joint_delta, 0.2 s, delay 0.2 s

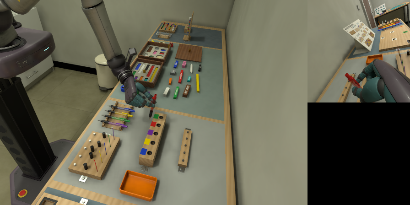R joints -13 63 9 103 63 -66 53, 627 26 155, 87 0 -49, 0 -100 0, 0, tips 15 36 124, 16 58 125, 7 45 63, -10 43 56, -22 42 51. Torso joints 823. Base. Camera 752 -544 649, -16 75 -64, 97 25 5

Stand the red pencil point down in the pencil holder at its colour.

R494557476440453468572499t502511497i502490497m500500500r500500500l500500500 B500500500
